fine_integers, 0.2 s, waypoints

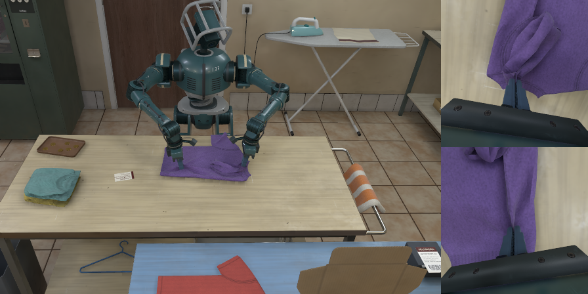R 582 -104 894, -1 18 -98, 100 9 0, 3. L 588 183 917, 0 -17 -99, -100 0 0, 2. Base. Camera 2000 -14 2050, -80 5 -59, 4 100 3
58213,-10402,89446,-20248,-22217,-1820,279,58810,18278,91655,21296,-21360,1797,202,0,0,0

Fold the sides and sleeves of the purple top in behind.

57723,-10714,89346,-20304,-22207,-1812,331,58675,17562,92855,21356,-21292,1796,299,8,23,0
